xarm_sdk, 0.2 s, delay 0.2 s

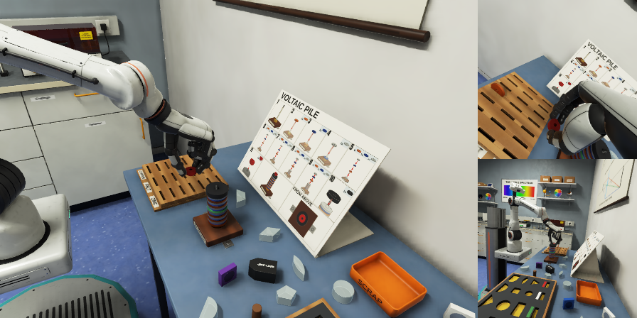R 532 -115 116, -1 -1 -100, 99 14 -1, 22, tips 22 44 176, 34 88 178, 9 88 177, -14 61 80, -31 59 72. Camera 326 -806 576, 39 76 -52, 90 -45 2
arm.set_servo_cartesian([531.7, -115.2, 116.1, -179.6, 0.3, 97.9])
arm.set_gripper_position(139)
arm.move_thumb(21.5, 44.3, 176.3)
arm.move_index(33.7, 88.2, 178.3)
arm.move_middle(8.7, 87.5, 177.5)
arm.move_ring(-14.2, 60.6, 79.8)
arm.move_little(-31.1, 59.3, 72.2)

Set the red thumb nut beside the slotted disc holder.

arm.set_servo_cartesian([527.8, -89.5, 67.0, -180.2, 0.3, 87.8])
arm.set_gripper_position(45)
arm.move_thumb(23.2, 59.2, 172.2)
arm.move_index(32.9, 79.6, 175.4)
arm.move_middle(8.2, 81.3, 174.8)
arm.move_ring(-14.8, 60.5, 80.2)
arm.move_little(-30.5, 59.2, 72.2)
